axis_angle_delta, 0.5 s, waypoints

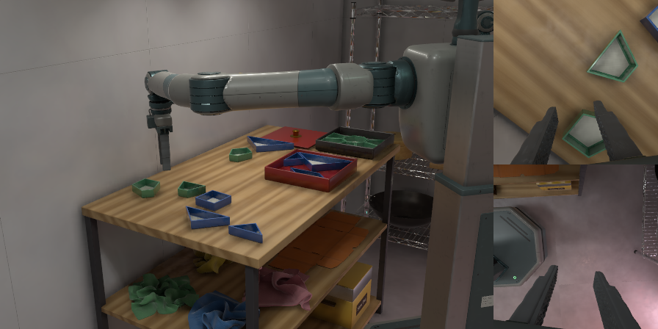R 421 -318 228, 0 0 -100, 55 -84 0, 52. L 415 771 82, 0 -1 -100, -100 -5 0, 53. Base. Camera -1235 878 637, 92 -21 -33, -22 -97 -1

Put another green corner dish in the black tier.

right position: 0.0 0.0 0.0
left position: -2.8 6.5 -0.1; rotation: 0.56 0.17 -0.81 1.8
base: 0.0 0.0 0.0
